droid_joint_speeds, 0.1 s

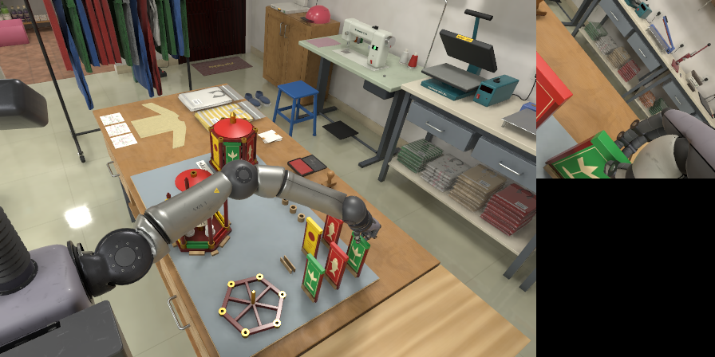R joints 136 71 -99 59 -91 41 126, -16 -774 163, 0 0 -100, 0 -100 0, 8, tips 13 28 104, 20 49 105, 5 48 105, -8 34 52. Torso joints 831. Base. Camera -423 -147 931, 64 -44 -63, -53 -84 5

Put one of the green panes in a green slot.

[0.31, -0.20, -0.40, 0.08, -0.16, 0.18, 0.12, 1.00, 0.000, 0.000, 0.000, 0.000, 0.000, 0.000, 0.000, 0.000, 0.000, 0.000, 0.000, 0.000, 0.000, 0.000, 0.000, 0.00]
